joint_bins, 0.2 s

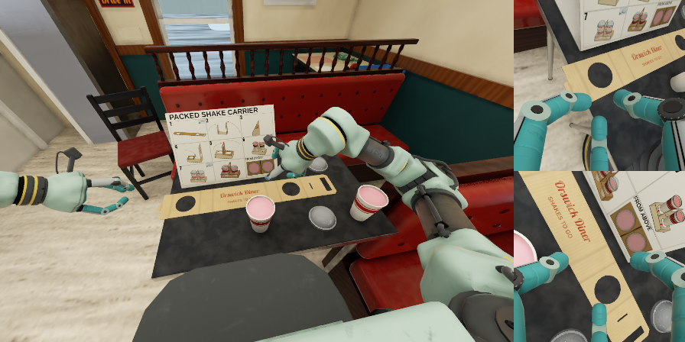R joints 66 44 -52 131 -153 116 -91, 484 -149 179, 46 27 -84, 58 -81 6, 74, tips 0 -45 146, 39 22 147, -39 22 147. L joints 25 49 8 118 -135 118 -87, 469 310 174, 43 -55 -71, 2 -79 62, 26, tips 0 26 146, 16 -9 145, -16 -9 145. Torso joints 348. Base. Camera 105 -13 565, 70 -12 -71, -17 -99 0

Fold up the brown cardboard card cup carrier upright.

137 122 108 118 127 127 148 135 128 128 128 128 128 128 128 128 128 129 123 126 114 126 132 141 10 128 124 128 128 127 129 128 128 129 128 128 128 128
